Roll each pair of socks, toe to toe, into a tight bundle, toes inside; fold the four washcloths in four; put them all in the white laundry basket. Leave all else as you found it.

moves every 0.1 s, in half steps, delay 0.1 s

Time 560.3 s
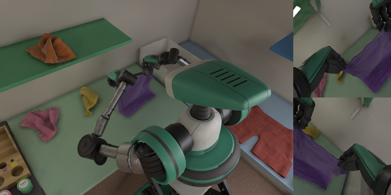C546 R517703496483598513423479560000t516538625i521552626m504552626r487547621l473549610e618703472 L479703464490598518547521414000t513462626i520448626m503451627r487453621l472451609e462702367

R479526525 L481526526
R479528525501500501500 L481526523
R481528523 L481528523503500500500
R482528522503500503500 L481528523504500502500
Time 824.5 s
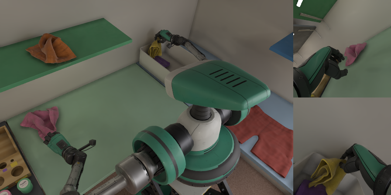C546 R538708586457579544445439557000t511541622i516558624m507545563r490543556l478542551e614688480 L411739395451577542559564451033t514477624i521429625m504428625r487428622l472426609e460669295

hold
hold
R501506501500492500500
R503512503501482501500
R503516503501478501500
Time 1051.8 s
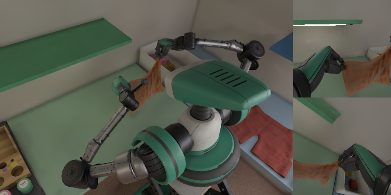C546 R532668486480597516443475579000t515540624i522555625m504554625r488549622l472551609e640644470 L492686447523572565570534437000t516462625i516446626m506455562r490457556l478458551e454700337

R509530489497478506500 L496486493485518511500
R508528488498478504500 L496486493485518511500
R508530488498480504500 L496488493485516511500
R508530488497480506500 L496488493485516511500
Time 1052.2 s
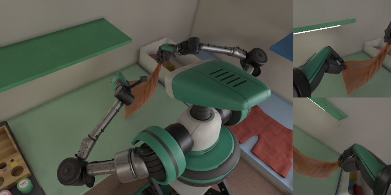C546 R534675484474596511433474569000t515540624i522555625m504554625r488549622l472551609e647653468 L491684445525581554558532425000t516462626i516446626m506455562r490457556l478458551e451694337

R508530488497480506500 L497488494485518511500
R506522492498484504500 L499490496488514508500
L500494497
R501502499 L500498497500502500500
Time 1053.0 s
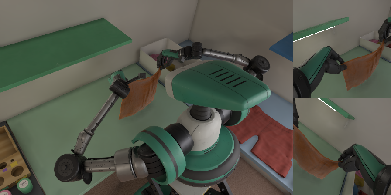C546 R535681481470595505424472559000t515540624i522555626m504554625r488549622l472551609e652661465 L490681443524588542545528415000t516462626i516447626m506455562r490457556l478458551e450690339

hold
hold
hold
hold
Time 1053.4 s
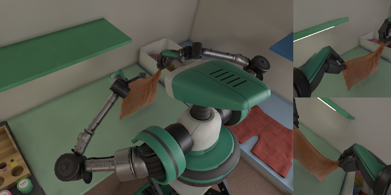C546 R535681481470595505424473559000t515540624i522555626m504554625r488549622l472551609e652661465 L490682443524588542546528415000t516462626i516447626m506455562r490457556l478458551e450690339

hold
hold
hold
hold
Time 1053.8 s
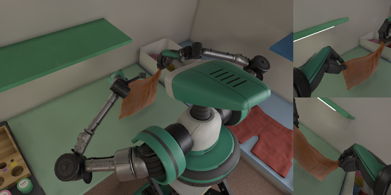C546 R535681481470595505424473559000t515540624i522555626m504554625r488549622l472551609e652661465 L490682443524588542546528415000t516462626i516447626m506455562r490457556l478458551e450690339

hold
hold
hold
hold
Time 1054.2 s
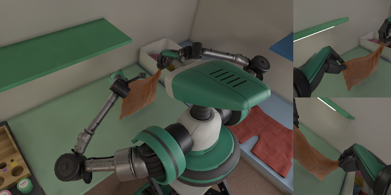C546 R535681481470595505424473559000t515540624i522555626m504554625r488549622l472551609e652661465 L490682443524588542546528415000t516462626i516447626m506455562r490457556l478458551e450690339

hold
hold
hold
hold
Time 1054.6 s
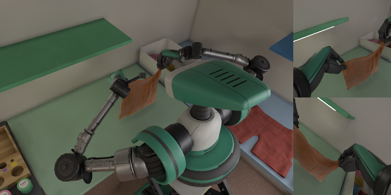C546 R535681481470595505424473559000t515540624i522555626m504554625r488549622l472551609e652661465 L490682443524588542546528415000t516462626i516447626m506455562r490457556l478458551e450690339

hold
hold
hold
hold
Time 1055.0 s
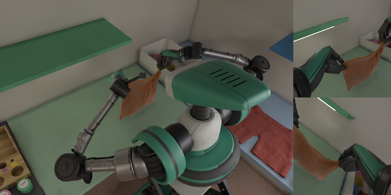C546 R535681481470595505424473559000t515540624i522555626m504554625r488549622l472551609e652661465 L490682443524588542546528415000t516462626i516447626m506455562r490457556l478458551e450690339

hold
R494510508500500497500 L491510508497500500500
R487522518500500494500 L484522515494500503500
R481528523502500493500 L479528522494498503500
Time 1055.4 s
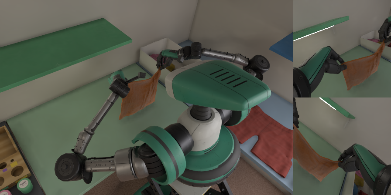C546 R535683482471596505424474559000t515540624i522555626m504554625r488549622l472551609e652660465 L489683444524588540546527415000t516462626i516447626m506455562r490457556l478458551e450690340

R481526523502500493500 L479526522494498503500
R481522523 L479522522494500500500
R479518525500500497500 L478518523
R478516526499500499500 L476518525497500500500
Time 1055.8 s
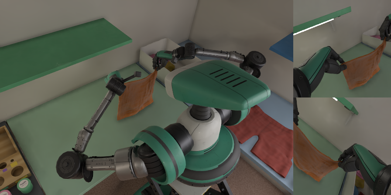C546 R530688487475597506423476559000t515540624i522555625m504554625r488549622l472551609e647657468 L484688449523590537546523414000t516462626i516447626m506455562r490457556l478458551e450691342

R476516527497500497500 L475516526497500500500
R478516529 L475516526499500499500
R476518527499502499500e476480512 L475518526499500499500
R478520526 L476520525
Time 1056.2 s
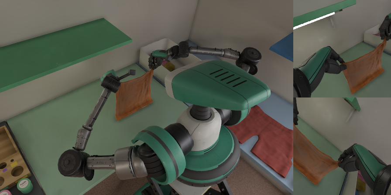C546 R525692493477597504422479559000t515540624i522555625m504554625r488549622l472551609e642654472 L479692454524591535546521414000t516462626i516447626m506455562r490457556l478458551e451692344

R479520525 L479522525e501502507
R481526523 L479524525
R479528525 L478526523500498500500
R478526523 L478528523
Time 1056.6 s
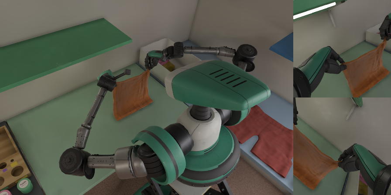C546 R521697499477597504422479560000t515540624i522555625m504554625r488549622l472551609e636652474 L474697459524591535546521414000t516462626i516447626m506455562r490457556l478458551e452693346

R478526523 L478526523
R481526523 L481526523
R481526523 L481528523
R481528523501500501500 L479528522
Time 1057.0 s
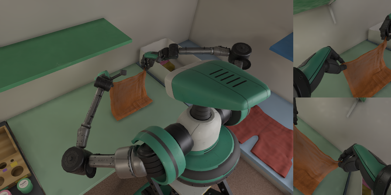C546 R516703504478597504423480560000t515540624i522555625m504554625r488549622l472551609e631652477 L469704464524591534546521414000t516462626i516447626m506455562r490457556l478458551e453695348

R481530521 L481528521503500500500
R481528521501500501500 L481528521
R482528519503500503500 L482530519504500502500
R482528519 L482530519
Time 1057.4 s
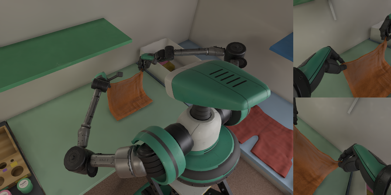C546 R511710508477597505422478559000t515540624i522555625m504554625r488549622l472551609e625653479 L465710469524590535546522414000t516462626i516447626m506455562r490457556l478458551e454698350

R484528521503500503500e474502508 L482530519
R482528519 L482528519501500501500
R482526519 L484526518503500503500
R490518512501500501500 L490516512
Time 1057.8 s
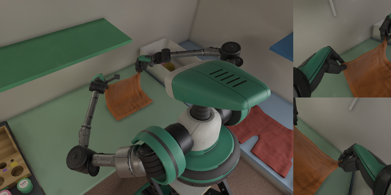C546 R508716513475597506423477559000t515540624i522555625m504554625r488549622l472551609e620654480 L461717473523590537546523414000t516462626i516447626m506455562r490457556l478458551e455700352

hold
R501498499
hold
hold
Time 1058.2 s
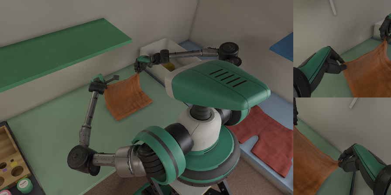C546 R507718514475597507423476559000t515540624i522555625m504554625r488549622l472551609e618655481 L460718474522590537545524414000t516462626i516447626m506455562r490457556l478458551e456700353

hold
hold
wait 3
R510502488507502507500 L508502488508498503500
R519506474512502516500 L516506474518498508500
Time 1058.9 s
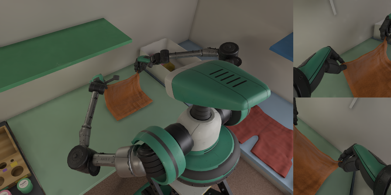C546 R507718514475597507423476559000t515540624i522555625m504554625r488549622l472551609e619655481 L460718474522590537546524414000t516462626i516447626m506455562r490457556l478458551e456700353

R527508467515500519500t500508497m500499499 L521508467521498511500
R527506467514500517500t500507498 L521508467521500511500
R524510470512500516500t500508497 L521510470518500508500
R519514471511500512500t500507498 L518514472514498506500
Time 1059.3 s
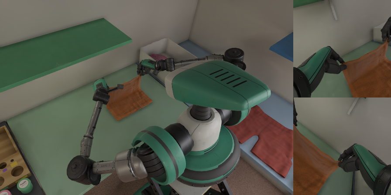C546 R511719508463592516427461556000t515540624i522555626m504554625r488549622l472551609e629662479 L464719469516585550544539419000t516462625i516446626m506455562r490457556l478458551e457705342

R519516474510500510500 L518516472512498508500e510514461
R519516474510500510500 L518516472512500508500e513514461
R521518472510502510500 L518516472513500505500e517520462
R521518472510502510500 L516518474513498505500
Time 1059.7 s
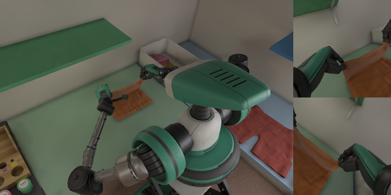C546 R515722502456587522431451553000t515541624i522555626m504554625r488549622l472551609e635668476 L468722463511581558542549424000t516462625i516446626m506455562r490457556l478458551e460709333

R519518474508500512500 L516520474512498508500
R519518474508500512500i499494498 L516518474512500508500
R519522474508500509500 L516522474511500506500
R518524475507500507500 L516524477510498505500
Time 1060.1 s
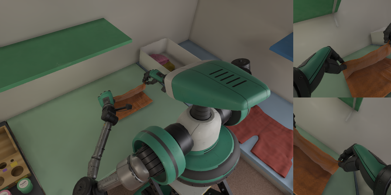C546 R519726497449581528436442550000t515541624i522556626m504554625r488549622l472551609e640672473 L471726458506575565540558429000t516462625i516446626m506455562r490457556l478458551e465714325

R518526475507500507500 L516526477508498503500
R518528475507500507500 L514526476508498503500
R518528478507500507500 L515528478507500504500
R518526478507502507500 L515528478507500504500
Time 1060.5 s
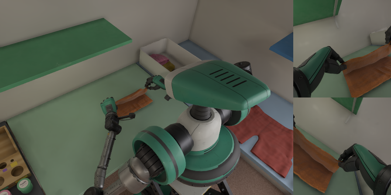C546 R523731491445577532439436547000t515541624i521556626m504554625r488549622l472551609e642676472 L475731453503571570539564433000t516462625i516446626m506455562r490457556l478458551e473720319

R516528477505502506500 L515528478510498505500
R515528478505500506500 L513526479510498505500
R515528481504500504500e496508501 L512528481
R513528482e493504504 L512528483
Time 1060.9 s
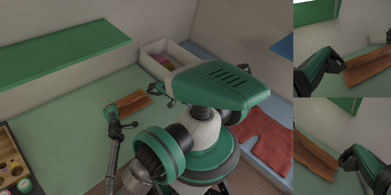C546 R527737487441572536443431545000t515541624i521556626m504554625r488549622l472551609e643679471 L478737448501567574537569438000t516462625i516446626m506455562r490457556l478458551e484726313

R510530485501500501500 L509530486501500501500
R509532486 L509530486
R510530485 L509530486501498501500
R510526488 L508526488
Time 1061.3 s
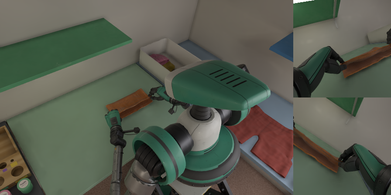C546 R529744483440571537444430544000t515541624i521556626m504554625r488549622l472551609e641680472 L480743445500566575536570438000t516462625i516446626m506455562r490457556l478458551e492728310

R506516492501500501500 L506518492
hold
R500500500
hold
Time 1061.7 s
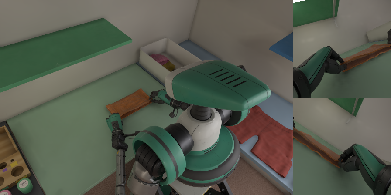C546 R531747481439570537444429543000t515541624i521556626m504554625r488549622l472551609e640682472 L481747443499566575536571439000t516462625i516446626m506455562r490457556l478458551e497730308

hold
L500498500
R500498500t500503499i500495499m500499500r500502500l500502500 L500496500t500483494i503517494m500501503r500501502l500501501
R500496500t500498500i500499499m500502500r500507500l500505500 L500496500t499495498i501505498m500502507r500502505l500501503
Rt500496500i500501499m500503500r500507500l500506500 L500496500t499498499i500501499m500501507r500504507l501503506
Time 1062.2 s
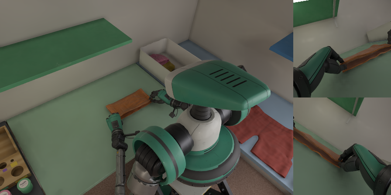C546 R531747482440570537444429543000t515540624i521556626m504554625r488550622l472552609e640682472 L481747443499566575536571439000t516462625i516446626m506456564r490457557l478459552e497730308

R500496500t500493500i499505499m500506500r500510500l500508500 L500496500t499504498i499490500m500500506r500502507l501502507
R499494501t500495501i499503500m500503501r500504500 L500496500t499497498i500497499m500500506r500501505
R500494500t500494500i500505500m500505500r500506500l500507500 L499496499t498502498i499492497r500499503
R501496499t500497500m500503500 L500496497t499501500i500498499m500500502r500500502
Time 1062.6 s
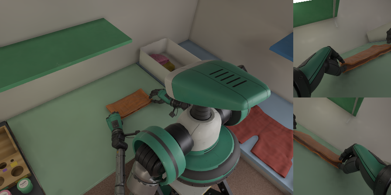C546 R530746482440570537444429543010t515534624i521559625m504559625r488559622l472560609e641682472 L481746443499566575536571439000t515463624i516443625m506457573r490460565l479461559e496729308

R503496497t500495500i500505500m500505500r500506500l500506500 L502496496t500507501i499493501m500500501l500500501
R503496497t500498500i500502500m500502500r500503500l500503500 L503496497t500507501i499495501
R507496496t500495500i500505500m500505500r500505500l500505500 L504494493t500508500i499494500
R510494493t500498500i500502500m500502500r500502500l500502500 L506494489t500502500i500499500
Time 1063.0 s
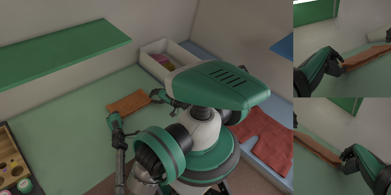C546 R531746481440570537444429543018t515530624i521564625m504564625r488565622l472566609e641681471 L482745443499566575536571439008t515470624i515436625m506457575r490460566l479461560e496729308

R513494488t500495500i500505500m500505500r500504500l500504500 L508494485t500504500i500495500
R515494486t500497500i500502500m500502500r500502500 L509494483i500497500
R519494485t500496500i500504500m500504500r500504500l500504500 L512494481t501505500i500495500
R519494485 L511494479
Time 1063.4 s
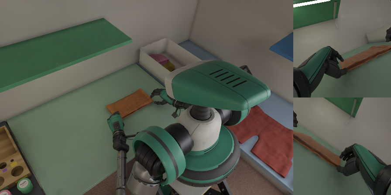C546 R534744479440570537444429543027t515526624i521568625m504568625r488569622l472570609e644680470 L484744439499566575536570439015t515474624i515432625m506457575r490460566l479461560e498728305

R513496491 L509496486t500502500
L503498494
hold
hold
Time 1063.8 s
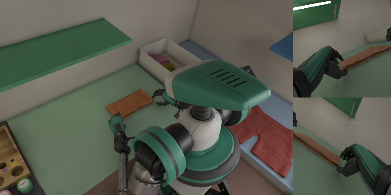C546 R536744477440570537444429543031t515524624i521570625m504570625r488571622l472573609e646679468 L485744437499566575536571439019t515477624i515430625m506457575r490460566l479461560e500727302

R491488505495496488500t500497500i500502500m500502500r500502500l500502500
R484476512489490477500m500503500l500503500
R481470512485486473500t500496500i500504500m500504500r500504500l500504500
R481470512485486473500r500502500
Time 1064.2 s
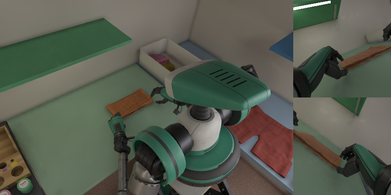C546 R534741479446578531435438544035t515522624i521572625m504572625r488573622l472575609e648677468 L485744437499566575536571439019t515477624i515430625m506457575r490460566l479461560e500727302

R478472509485486475500t500496500i500504500m500503500r500504500l500504500
R477476508485484475500r500502500
R473482506489478477500t500496500i500503500m500503500r500504500l500503500
R469486505496472481500r500502500
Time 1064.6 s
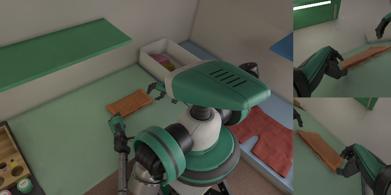C546 R530736480460590517420456541043t514518624i521576625m504576625r487576622l472579609e649673468 L485744437499566575536571439019t515477624i515430625m506457575r490460566l479461560e500727302

R466492502498470483500t501496500i500503500m500504500r500504500l501503500
R465496497498468483500t501498500r500502500e455472531
R465496497499468484500t500497500i500504500m500504500r500504500l500504500
R465496500499468484500t500498500m500502500r500502500l500502500
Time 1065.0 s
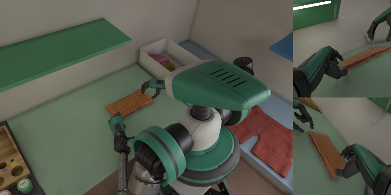C546 R523735480468595508408468521050t515514624i521579625m504580625r487580622l473582609e641669473 L485744437499566575536571439019t515477624i515430625m506457575r490460566l479461560e500727302

R465496500498470483500t500496500i500504500m500503500r500504500l500503500e434454529
R463496502498470483500t500498500i500502500r500502500e433456525
R463498499498470483500t500496500i500503500m500504500r500504500l500503500e434468520
R465498497499468484500t500498500m500502500r500502500e441488516
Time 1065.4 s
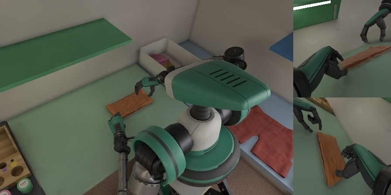C546 R515734480479598501402479500057t515511624i521583625m504583625r487584622l472586609e628659479 L485743437499566575536571439019t515477624i515430625m506457575r490460566l479461560e500727302

R465504492499466487500t500496500i500503500m500503500r500503500l500502500
R465508489502464490500t500498500
R466512488503464492500t500497500i500503500m500503500r500503500l500502499
R468512489503466492500r500502500
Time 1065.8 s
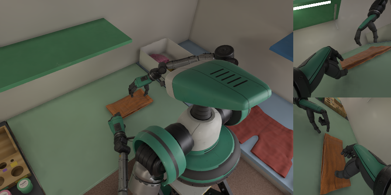C546 R508736479489599498404489475063t515508624i521586625m504586625r487587622l472588609e615660482 L485744437499566575536571439019t515477624i515430625m506457575r490460566l479461560e500727302

R468512489503466492500t500497500i500503500m500503500r500502500l500503499
R468514489505464490500r500502500
R469516488505464490500t500497500i500502500m500502500r500502500l500502500e435514501
R472520488503466492500r500502500e438514498
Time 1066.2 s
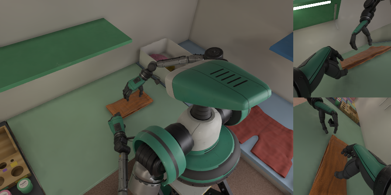C546 R501739476497600499413497451069t515505624i521589625m504589625r487589622l472592608e603665483 L485744437499566575536570439019t515477624i515430625m506457575r490460566l479461560e500727302

R478524491502476496500
R483526494501486499500
R492516497500494500500
hold
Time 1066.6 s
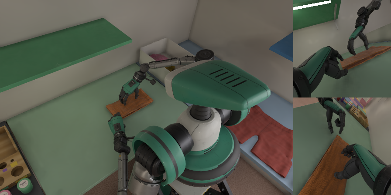C546 R497744474500600500422500438071t515503624i521590625m504590625r487591622l472591609e593669482 L485744437499566575536570439019t515477624i515430625m506457575r490460566l479461560e500727302

R500500500501500501500
hold
R500500500500500500500
hold
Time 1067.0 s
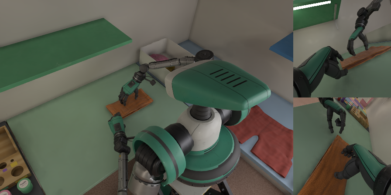C546 R497744474500600500422500437071t515503624i521590625m504590625r487591622l472591609e592669482 L485744437499566575536571439019t515477624i515430625m506457575r490460566l479461560e500727302

hold
R501504499
R501508499
R501510501
